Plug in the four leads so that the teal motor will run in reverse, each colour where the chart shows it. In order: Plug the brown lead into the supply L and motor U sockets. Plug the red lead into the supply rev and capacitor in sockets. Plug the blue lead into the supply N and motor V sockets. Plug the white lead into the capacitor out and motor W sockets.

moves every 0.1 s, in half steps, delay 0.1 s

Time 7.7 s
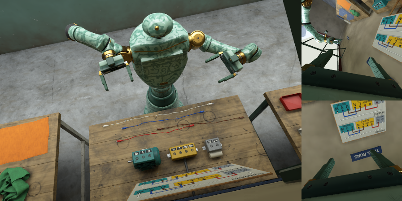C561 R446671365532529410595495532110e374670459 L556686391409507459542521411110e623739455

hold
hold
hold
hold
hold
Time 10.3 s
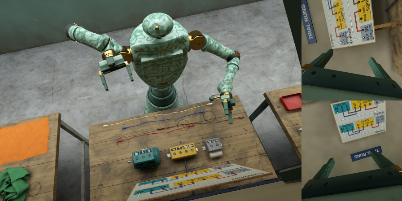C561 R446671365532529410595495532110e374670459 L588759354498503400539592502110e618761475

L537650550547468500500
L527630554544474497500
L521604551538480496500
L515578544530484496500
L511552532520490496500
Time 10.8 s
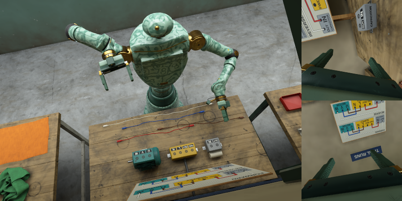C561 R446670365532529410595495532110e374670459 L596790366519538409535583542110e618763480

L504530520512494498500
hold
hold
hold
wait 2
L500498500
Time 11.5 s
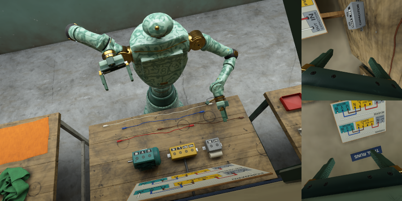C561 R446670365532529410595495532110e374670459 L596794369522542412535581547110e617763481

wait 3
R500502500502498498500 L500498500
R500508500505496495500
R500514500508492490500e489514496
R502518500511488483500e485518497
R504520501512484477500e478528492
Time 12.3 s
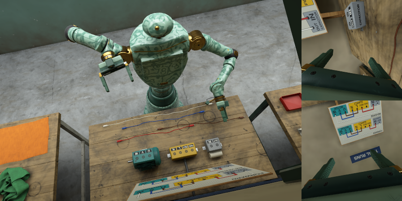C561 R447674365541531414591484537110e371673458 L596794368522542412535581547110e617763481

R507524503514480470500e473536487
R509522502517476464500e470544484
R510516500518474458500e467550480
R510510498516476450500e467558476
R505504497515476442500e468566472
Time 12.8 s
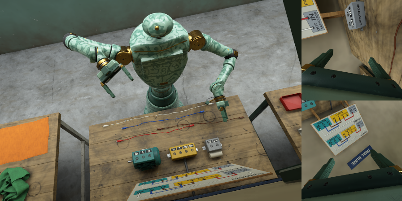C561 R449678365566524428572451549110e363685453 L596794368522542412535581547110e617763481

R498498490515478436500e469574470
R490492480516484429500e472580465
R481494465519490425500e477584460
R472504453523498422500e485586456
R463520438527504423500
